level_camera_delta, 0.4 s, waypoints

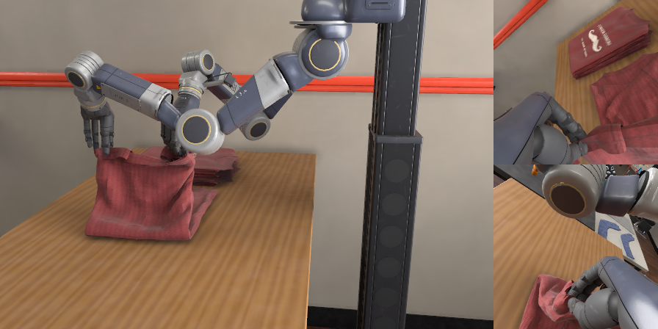R -151 313 1205, 1 100 0, -35 0 -94, 0, tips 15 47 121, 19 59 126, 4 56 125, -13 51 122, -28 53 109. L -358 312 1232, 0 100 -1, 12 -1 -99, 2, tips 14 -33 125, 21 -50 125, 5 -51 126, -13 -47 122, -28 -49 109. Base. Camera 1309, 0 28 96, 100 0 0

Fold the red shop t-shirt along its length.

R501504509t504525486i500479491m501491495r500501500l500500500 L501504509500500500498t505460480i498522489m500511494r500500500l500500500 B500500500
